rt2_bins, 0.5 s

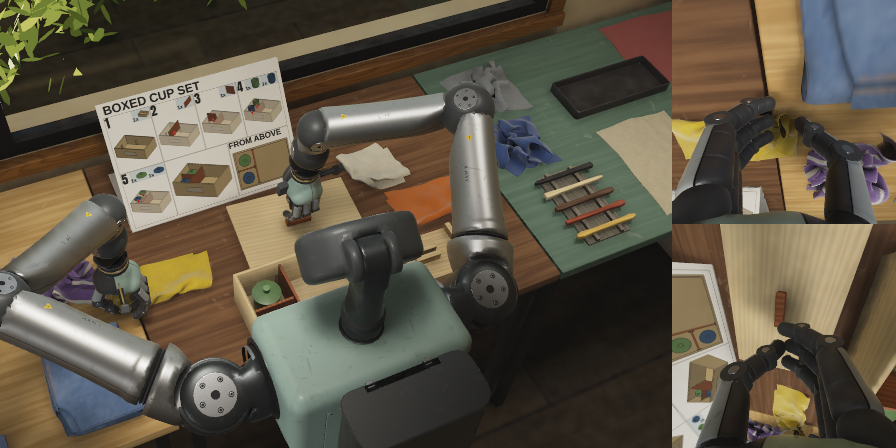R 568 -118 105, 21 3 -98, -97 -11 -21, 0, tips 0 -7 145, 23 2 146, 0 8 148, -23 2 146. L 497 293 57, 1 -1 -100, 15 99 -1, 23, tips 0 21 145, 23 -19 147, 0 -19 147, -23 -19 146. Base. Camera -522 378 1554, 55 -30 -78, -42 -91 5

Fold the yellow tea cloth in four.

0 128 128 128 128 128 128 255 128 128 128 128 128 128 128 128 128 128 128 128 127 130 136 129 128 110 209 128 128 128 128 128 128 128 128 128 128 128 128 128 128 128
